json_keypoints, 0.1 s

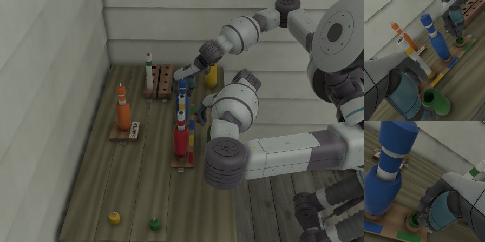R 689 -404 89, 0 0 -100, 99 -16 0, 5, tips 22 46 153, 34 72 154, 9 71 154. L 557 -129 148, 0 0 -100, -94 33 0, 69, tips 21 -13 153, 34 -102 155, 9 -102 155. Base. Camera 626 1314 1240, 3 -80 -60, -100 -4 0
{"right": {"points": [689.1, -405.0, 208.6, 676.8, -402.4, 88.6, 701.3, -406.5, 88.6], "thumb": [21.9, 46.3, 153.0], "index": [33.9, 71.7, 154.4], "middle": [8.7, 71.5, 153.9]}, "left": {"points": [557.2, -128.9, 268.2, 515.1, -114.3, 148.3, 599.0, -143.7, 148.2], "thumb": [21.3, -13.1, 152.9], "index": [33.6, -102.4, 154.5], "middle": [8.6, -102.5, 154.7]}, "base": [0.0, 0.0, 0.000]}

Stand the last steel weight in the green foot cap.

{"right": {"points": [689.0, -405.4, 207.0, 679.0, -403.1, 87.0, 698.7, -406.4, 87.0], "thumb": [22.6, 54.3, 150.4], "index": [32.8, 67.2, 152.9], "middle": [8.6, 68.3, 152.4]}, "left": {"points": [557.4, -129.1, 268.0, 515.3, -114.5, 148.1, 599.2, -143.9, 147.9], "thumb": [21.4, -12.9, 152.9], "index": [33.5, -102.6, 154.5], "middle": [8.6, -102.7, 154.7]}}
